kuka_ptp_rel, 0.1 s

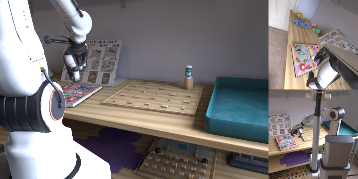R joints -38 -10 130 29 37 -71, 367 354 113, 2 1 -100, 33 94 2, 28, tips 23 32 158, 23 101 160, 9 62 105, -14 57 93, -30 55 84. Torso joints 401. Base. Camera -88 -465 353, 69 66 -31, 68 -73 -4

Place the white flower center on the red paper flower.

PTP_REL {A1 3.29, A2 -1.27, A3 -1.04, A4 -1.33, A5 4.25, A6 -2.85}
GRIP(42.1)
SET_thumb({thumb_x 1.1, thumb_y -2.6, thumb_z 2.9})
SET_middle({middle_x 0.0, middle_y 0.2, middle_z 0.9})
